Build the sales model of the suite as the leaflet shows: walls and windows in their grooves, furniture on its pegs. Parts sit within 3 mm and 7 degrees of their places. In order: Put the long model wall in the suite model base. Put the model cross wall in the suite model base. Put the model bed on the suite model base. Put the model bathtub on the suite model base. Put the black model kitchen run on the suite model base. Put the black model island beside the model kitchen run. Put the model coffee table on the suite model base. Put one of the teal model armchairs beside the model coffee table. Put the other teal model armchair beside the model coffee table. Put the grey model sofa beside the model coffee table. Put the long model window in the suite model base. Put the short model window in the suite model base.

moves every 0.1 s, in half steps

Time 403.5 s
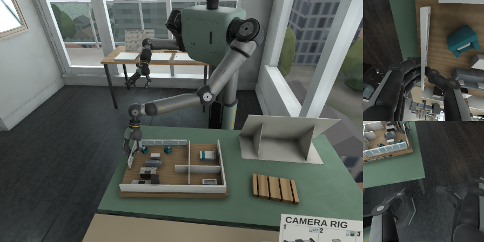C537 R433660568485571431402501522056t500463645i523598633m500536647r477600632e506619655 L432694447482591464598516490000t500508643i523495646m500495646r477495646e532629481

L504504499507498496500
L504504496508500500500
L502504496507502499500
L502504496504500499500
L503500497
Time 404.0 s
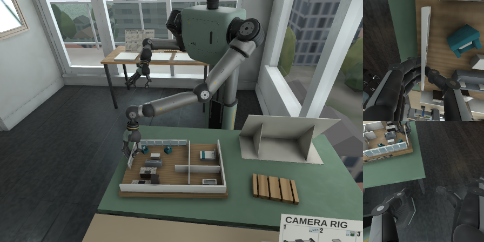C537 R434660569485571431402501522056t500463645i523598633m500536647r477600632e506619655 L431696446484594470599514491000t500508643i523495646m500495646r477495646e529627481

hold
hold
L503500497t500482490i500512494m500510496r500511494
Lt500494497i500504498m500503498r500504498
L504498499t500501500i500499500m500499500r500499500
hold
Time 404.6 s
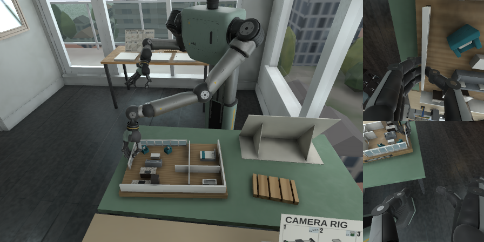C537 R434660569485571431402501522056t500463645i523598633m500536647r477600632e506619655 L432695446484594470599514492000t500509644i523493646m500493646r477493647e529627481

Lt500501500m500499500
Li500499500r500499500
Lt500503500i500497500m500497500r500497500
Lt500508500i500491500m500492500r500491500
Lt500511501i500491500m500491501r500490500
